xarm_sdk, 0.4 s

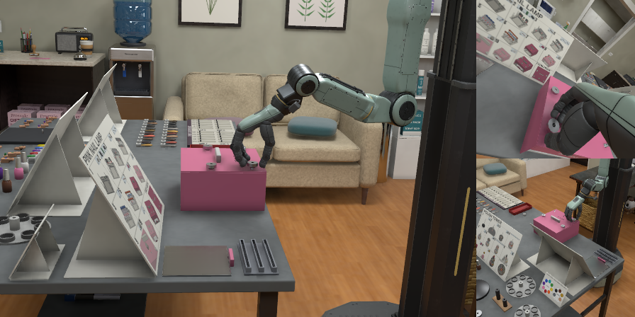R 506 102 141, 0 0 -100, 97 -26 0, 34, tips 19 29 149, 28 82 150, 5 82 150, -16 77 145. Base. Camera 698 1608 577, -10 -96 -27, -100 9 4
arm.set_servo_cartesian([506.1, 102.0, 141.3, 179.9, -0.2, 74.8])
arm.set_gripper_position(251)
arm.move_thumb(18.9, 28.6, 148.7)
arm.move_index(27.9, 81.7, 149.8)
arm.move_middle(5.1, 81.7, 150.3)
arm.move_ring(-16.3, 76.5, 145.2)
base.move(0.0, 0.0, 0.0)

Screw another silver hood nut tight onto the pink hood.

arm.set_servo_cartesian([514.8, 101.3, 142.6, 179.9, -0.2, 74.9])
arm.set_gripper_position(254)
arm.move_thumb(19.7, 29.2, 148.7)
arm.move_index(26.9, 82.9, 149.8)
arm.move_middle(5.1, 83.8, 150.3)
arm.move_ring(-16.3, 82.7, 145.2)
